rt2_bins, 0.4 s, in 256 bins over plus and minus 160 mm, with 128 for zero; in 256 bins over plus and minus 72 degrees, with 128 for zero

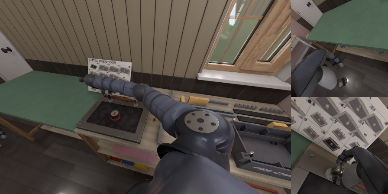R 698 -328 97, 0 0 -100, 36 -93 0, 34, tips 15 22 124, 24 71 125, 6 71 125, -10 40 65, -21 39 57. L 739 208 152, 0 0 -100, -97 22 0, 29, tips 15 -24 125, 24 -69 125, 6 -69 126, -10 -40 66, -21 -39 60. Base. Head -51 42. Camera 104 -63 595, 47 -58 -67, -77 -63 0

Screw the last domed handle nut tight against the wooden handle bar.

0 127 128 128 128 128 209 166 128 128 128 128 128 128 128 128 128 128 128 128 128 128 129 128 128 128 128 128 128 176 128 128 128 128 128 128 128 128 128 128 128 128 128 128 128 128 128 128 128 128
